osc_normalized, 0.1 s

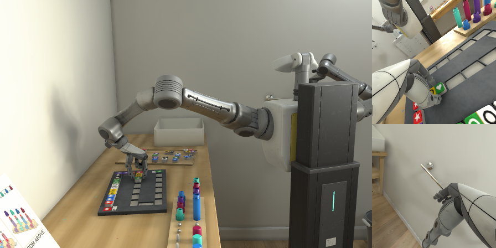R 547 -423 1061, 0 0 -100, 100 0 0, 104, tips 9 -10 133, 25 112 135, 7 113 135, -11 113 131. L 205 681 830, 0 0 -100, 25 97 0, 13, tips 15 -30 134, 17 -70 136, 7 -49 67, -11 -47 60. Base. Camera -1227 911 1349, 93 -29 -20, -30 -95 -2

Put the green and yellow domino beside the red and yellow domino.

[0.000, 0.000, 0.000, 0.000, 0.000, 0.000, -1.00, 0.000, 0.000, 0.000, 0.000, 0.000, 0.000, 0.000, 0.000, 0.000, 0.000, 0.000, 0.000, 0.000, 0.000, 0.000, 0.000, 0.000, 0.000, 0.75, 0.000, 0.000, 0.000, -0.005, -0.011, 0.002, 0.000, 0.000, 0.000, 0.000, 0.000, 0.000, 0.000, 0.000, 0.000]
